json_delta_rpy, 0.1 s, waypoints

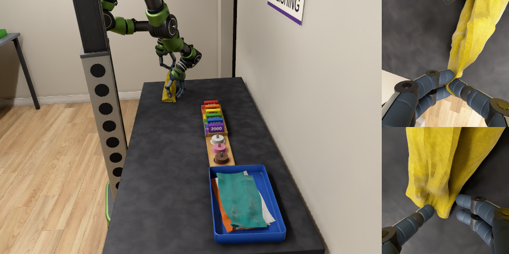R 234 80 31, -25 -7 -97, 92 31 -26, 28, tips 0 -23 146, 12 22 147, -12 22 147. L 259 257 127, 33 -4 -94, -94 11 -33, 0, tips 0 13 142, 12 2 144, -12 1 143. Base. Camera 2 -1469 737, 17 85 -50, 97 -23 -5

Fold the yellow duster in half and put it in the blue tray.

{"right": {"position": {"x": 4.1, "y": 3.5, "z": 17.1}, "rotation": {"roll": 3.6, "pitch": 0.7, "yaw": -5.4}, "grip": 0.18, "thumb": {"thumb_x": 0.0, "thumb_y": 5.0, "thumb_z": -1.0}, "index": {"index_x": 0.0, "index_y": -3.0, "index_z": -1.0}, "middle": {"middle_x": 0.0, "middle_y": -4.0, "middle_z": -1.0}}, "left": {"position": {"x": -0.5, "y": 0.0, "z": 0.1}, "rotation": {"roll": -0.2, "pitch": 0.6, "yaw": 0.2}, "thumb": {"thumb_x": 0.0, "thumb_y": -20.7, "thumb_z": -11.3}, "index": {"index_x": 0.0, "index_y": 17.5, "index_z": -10.9}, "middle": {"middle_x": 0.0, "middle_y": 13.1, "middle_z": -7.2}}, "base": {"forward": 0.1, "left": 0.4, "turn_left": 0.0}}
